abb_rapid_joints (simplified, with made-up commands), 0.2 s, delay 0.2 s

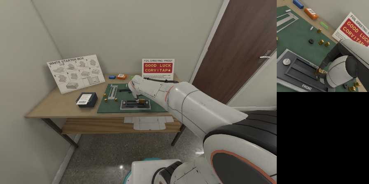R joints -21 -8 123 -46 38 41, 561 133 64, 6 -4 -100, 99 -10 6, 2, tips 21 49 176, 24 82 178, 9 64 89, -15 61 80, -31 59 73. Torso joints 313. Base. Head -3 40. Camera 26 153 590, 77 -3 -64, -4 -100 0
MoveAbsJ [-21.1,-7.9,123.4,-45.8,38.4,41.3], v10, fine, tool0;
g_MoveTo 2.4;
Set_thumb [21.4,49.3,176.2];
Set_index [23.5,81.7,178.1];
Set_middle [9.4,64.4,89.1];
Set_ring [-14.7,61.1,79.6];
Set_little [-30.9,59.2,72.5];
Set_torso [313.3];
Set_base [0.0,0.0,0.0];
Set_head [-2.5,39.9];

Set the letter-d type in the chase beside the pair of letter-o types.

MoveAbsJ [-21.1,-7.9,123.4,-45.8,38.5,41.3], v10, fine, tool0;
g_MoveTo 9.0;
Set_thumb [21.4,43.3,176.1];
Set_index [22.6,87.9,177.9];
Set_middle [9.4,61.4,93.1];
Set_ring [-14.7,58.0,83.5];
Set_little [-29.9,57.2,75.5];
Set_base [0.2,0.0,0.0];
